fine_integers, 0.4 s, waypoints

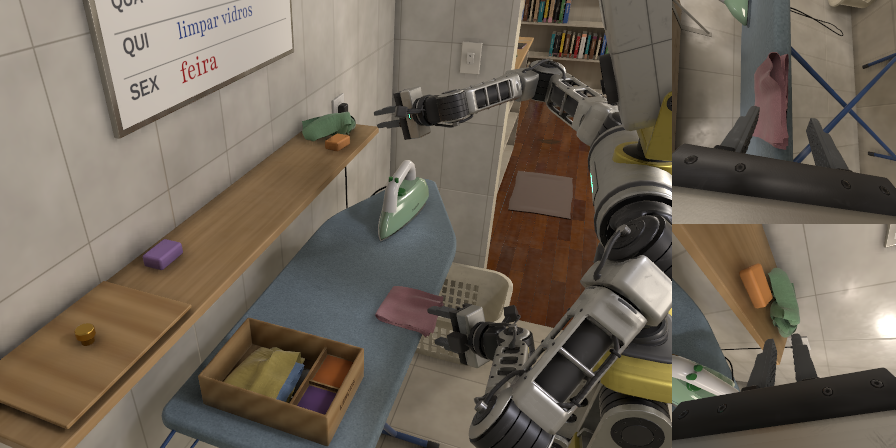R 570 -327 1196, 86 -37 -34, 31 -14 94, 20. L 345 25 883, 74 -54 -39, -32 23 -92, 60. Base. Camera 236 941 1653, 30 -81 -50, -94 -33 -2
57001,-32712,119604,16716,10961,7671,2014,34462,2516,88251,-10314,20285,-13415,6025,0,0,0

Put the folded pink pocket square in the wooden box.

57004,-32713,119598,16717,10962,7674,2014,36161,1217,88846,-10485,20619,-13092,6025,0,0,0
